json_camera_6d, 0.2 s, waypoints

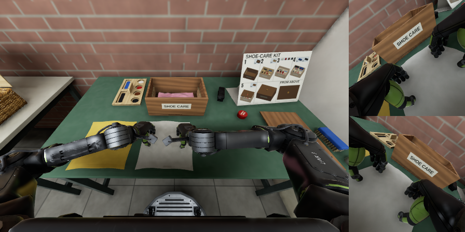R 29 114 556, -14 62 77, -13 -78 61, 50, tips 15 14 124, 21 79 125, 4 80 125, -13 80 122, -28 82 109. L -115 107 565, 13 63 77, -17 77 -61, 49, tips 15 -15 124, 21 -79 125, 4 -79 125, -13 -79 122, -28 -81 109. Base. Head 0 49. Camera 526, 0 -66 -75
{"right": {"position": [0.029, 0.114, 0.556], "rotation": [-0.982, 0.012, -0.190, -0.128, -0.781, 0.611], "gripper": 0.050, "thumb": [0.015, 0.014, 0.124], "index": [0.021, 0.079, 0.125], "middle": [0.004, 0.080, 0.125], "ring": [-0.013, 0.080, 0.122], "little": [-0.028, 0.082, 0.109]}, "left": {"position": [-0.115, 0.107, 0.565], "rotation": [0.977, 0.049, -0.208, -0.168, 0.775, -0.609], "gripper": 0.049, "thumb": [0.015, -0.015, 0.124], "index": [0.021, -0.079, 0.125], "middle": [0.004, -0.079, 0.125], "ring": [-0.013, -0.079, 0.122], "little": [-0.028, -0.081, 0.109]}, "base": [0.000, 0.000, 0.000], "head": [0.001, 0.852]}

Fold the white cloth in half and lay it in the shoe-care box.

{"right": {"position": [0.029, 0.119, 0.562], "rotation": [-0.982, 0.011, -0.190, -0.127, -0.782, 0.611], "gripper": 0.050, "thumb": [0.015, 0.015, 0.124], "index": [0.021, 0.079, 0.125], "middle": [0.004, 0.080, 0.125], "ring": [-0.013, 0.080, 0.122], "little": [-0.028, 0.082, 0.109]}, "left": {"position": [-0.115, 0.113, 0.572], "rotation": [0.977, 0.048, -0.208, -0.168, 0.775, -0.609], "gripper": 0.050, "thumb": [0.015, -0.015, 0.124], "index": [0.021, -0.079, 0.125], "middle": [0.004, -0.079, 0.125], "ring": [-0.013, -0.079, 0.122], "little": [-0.028, -0.081, 0.109]}, "base": [0.001, 0.000, 0.000], "head": [0.001, 0.852]}
